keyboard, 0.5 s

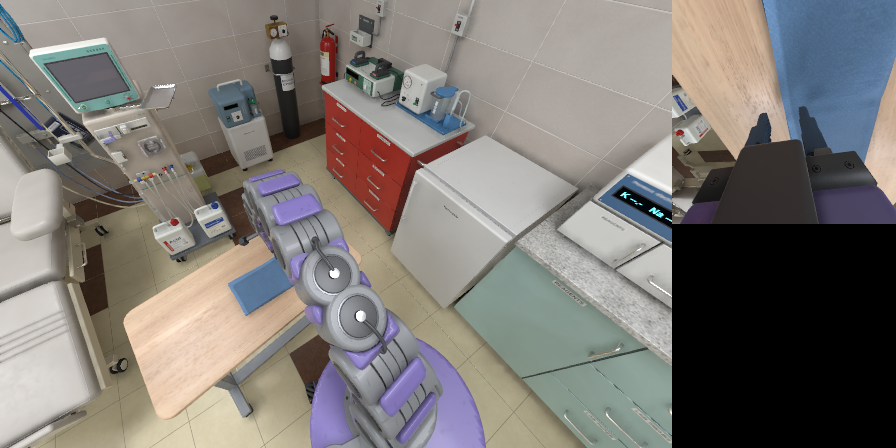R -233 848 524, -4 100 5, 60 6 -80, 42. Base. Head -22 52. Camera 1749, 0 79 61, 100 0 0

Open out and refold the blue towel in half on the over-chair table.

> a21 f29 w9 q2
